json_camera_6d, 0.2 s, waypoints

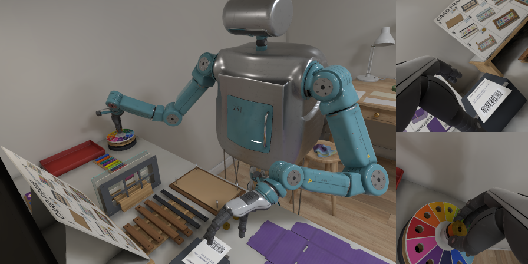R -421 -15 1376, 7 89 45, -30 -41 86, 22, tips 15 28 124, 24 65 125, 6 64 125. L 73 268 668, -35 92 20, 80 17 58, 96, tips 15 12 123, 21 -106 124, 4 -106 125. Base. Camera 1496, -8 -89 -46
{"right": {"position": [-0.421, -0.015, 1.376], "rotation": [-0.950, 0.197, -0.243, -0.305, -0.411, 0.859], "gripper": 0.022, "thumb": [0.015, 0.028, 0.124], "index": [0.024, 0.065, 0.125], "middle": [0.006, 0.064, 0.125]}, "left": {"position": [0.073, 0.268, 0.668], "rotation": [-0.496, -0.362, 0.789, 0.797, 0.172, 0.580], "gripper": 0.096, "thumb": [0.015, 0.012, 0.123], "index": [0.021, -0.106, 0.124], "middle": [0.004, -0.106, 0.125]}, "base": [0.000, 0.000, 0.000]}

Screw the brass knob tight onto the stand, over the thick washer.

{"right": {"position": [-0.421, -0.016, 1.377], "rotation": [-0.983, -0.011, 0.183, 0.167, -0.464, 0.870], "gripper": 0.008, "thumb": [0.018, 0.055, 0.114], "index": [0.022, 0.049, 0.120], "middle": [0.006, 0.053, 0.120]}, "left": {"position": [0.073, 0.269, 0.669], "rotation": [-0.496, -0.367, 0.787, 0.797, 0.168, 0.581], "gripper": 0.096, "thumb": [0.015, 0.012, 0.123], "index": [0.021, -0.106, 0.124], "middle": [0.004, -0.106, 0.125]}, "base": [0.000, 0.000, 0.000]}
